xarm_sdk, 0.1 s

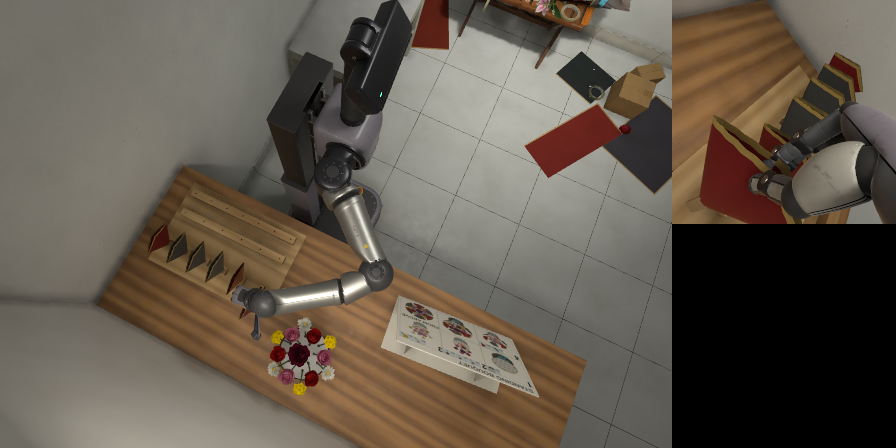R -18 -564 221, 9 -3 -100, -99 -9 -8, 3, tips 17 28 104, 18 45 106, 7 43 104, -10 39 102. Base. Camera 231 -488 1427, -9 21 -97, 90 44 1
arm.set_servo_cartesian([-18.1, -563.7, 221.2, -175.2, -2.2, -85.2])
arm.set_gripper_position(34)
arm.move_thumb(17.1, 28.2, 104.4)
arm.move_index(17.9, 45.1, 106.3)
arm.move_middle(6.9, 43.0, 104.3)
arm.move_ring(-9.9, 38.7, 101.7)
base.move(0.0, 0.0, 0.0)

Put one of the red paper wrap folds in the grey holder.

arm.set_servo_cartesian([0.6, -609.8, 238.5, -167.5, -3.4, -77.1])
arm.set_gripper_position(0)
arm.move_thumb(16.3, 70.2, 76.4)
arm.move_index(14.7, 15.2, 89.1)
arm.move_middle(4.5, 33.9, 99.1)
arm.move_ring(-9.1, 34.6, 99.4)
